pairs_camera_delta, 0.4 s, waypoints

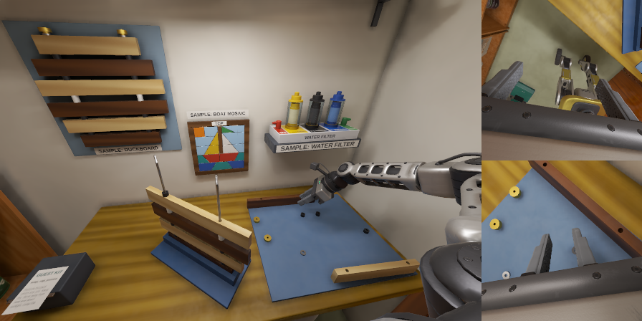R 254 161 686, -54 57 62, 45 -43 78, 32. L -340 99 98, 0 88 48, 85 -26 47, 110. Base. Head -32 29. Camera 580, 0 -88 -48

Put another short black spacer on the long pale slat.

R: position x=+24 y=+46 z=+32 rotation rx=+0.0 ry=+2.2 rz=+1.2 | L: position x=+0 y=+0 z=+0 | base forward=+0 left=+0 turn_left=+0.0
